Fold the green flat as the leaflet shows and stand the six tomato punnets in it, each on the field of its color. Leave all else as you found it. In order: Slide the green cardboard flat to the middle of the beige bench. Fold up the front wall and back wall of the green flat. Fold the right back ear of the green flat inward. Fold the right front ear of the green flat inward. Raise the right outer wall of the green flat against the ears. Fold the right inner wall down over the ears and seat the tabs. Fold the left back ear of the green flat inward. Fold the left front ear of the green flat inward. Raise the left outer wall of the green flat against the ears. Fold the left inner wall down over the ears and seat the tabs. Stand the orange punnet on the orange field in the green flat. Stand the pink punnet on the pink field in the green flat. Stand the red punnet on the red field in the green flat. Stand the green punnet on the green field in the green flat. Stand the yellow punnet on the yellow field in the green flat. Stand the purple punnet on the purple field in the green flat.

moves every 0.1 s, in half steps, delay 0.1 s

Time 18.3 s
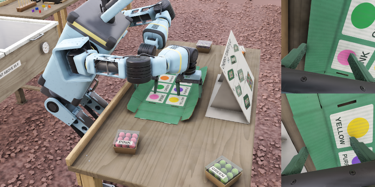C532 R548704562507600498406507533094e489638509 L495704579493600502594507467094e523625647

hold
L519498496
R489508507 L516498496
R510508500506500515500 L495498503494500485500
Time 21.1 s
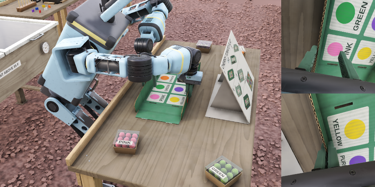C532 R548705563500600500405500532002e490638511 L502697577513599496594486468042e520615647

R496512501 L538534487
L529528491
hold
hold
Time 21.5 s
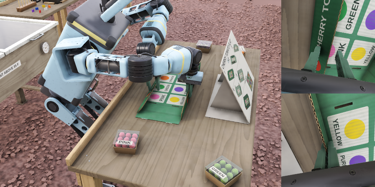C532 R548705563499600501405499532002e491638511 L507702575518598494593481468035e520617645

hold
L479482507502498510495
L455462520506500517500e500484518
L461454546505516513500e506474544
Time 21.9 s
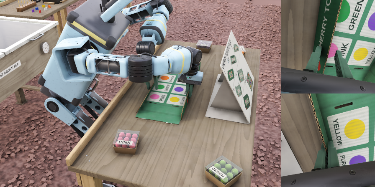C532 R548705563499600501405499532002e491638511 L504699576513599495594486468030e520617646

L475458571502532508492e516476570
L491470586501538506500e522482587
L501486592501538504491
L507494593501538504500
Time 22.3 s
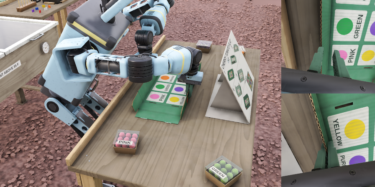C532 R548705563498600501405498533002e491638511 L499692592506600495585492448016e523612659

L509498592503538503494
L509498592503540503500
L509498592503540503495e505514601
L511500592501538506500e495514604
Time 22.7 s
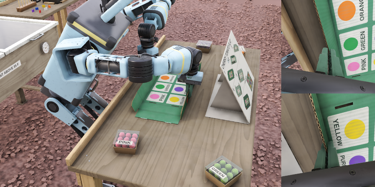C532 R548705563498600501405498532002e491638511 L501691612503600495566494425000e527615681

L511500592501538506500
L511502592503538503500
L510506590503538503500
L515516585503538503500e472532595
